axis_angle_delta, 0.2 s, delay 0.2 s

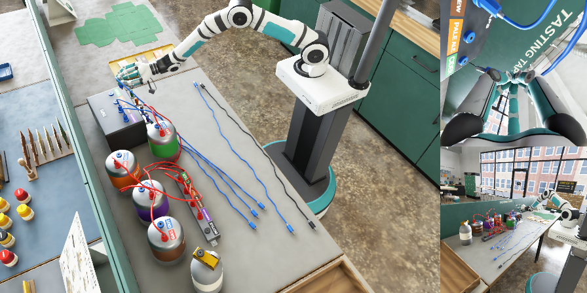R 838 -375 272, 99 -11 -11, 7 -32 94, 8, tips 0 -11 146, 4 -2 143, 9 8 146, -8 10 146, -13 -2 145. Base. Camera 1008 910 1285, -30 -56 -78, -88 47 0

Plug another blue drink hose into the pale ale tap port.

position: 3.7 0.1 -2.1; rotation: 0.73 -0.54 0.42 12.6; gripper: 0.0; thumb: 0.0 1.6 -1.0; index: -1.3 0.5 -1.0; middle: -1.5 -1.5 -1.4; ring: 1.3 -1.7 -1.4; little: 1.8 0.4 -1.2
base: 0.0 0.0 0.0
